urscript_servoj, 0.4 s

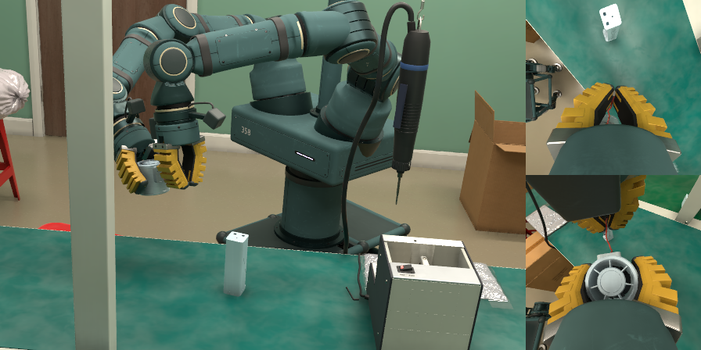R joints -9 79 29 44 11 51 95, 691 219 138, -2 84 -53, 100 3 0, 51. L joints 22 56 41 61 112 -86 113, 689 295 164, -1 25 -97, 100 3 0, 0. Torso joints 7. Camera 1327 1143 615, -64 -67 -38, -74 67 7
servoj([-0.1486, 1.3812, 0.5108, 0.7679, 0.1844, 0.8958, 1.6635]) # right
rq_move(106) # right
servoj([0.3766, 0.9775, 0.7166, 1.0658, 1.9585, -1.4924, 1.9790]) # left
rq_move(255) # left
set_torso([0.007])

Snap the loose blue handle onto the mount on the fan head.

rq_move(136) # right
servoj([0.3712, 0.9761, 0.7038, 1.0646, 1.9443, -1.4982, 1.9788]) # left
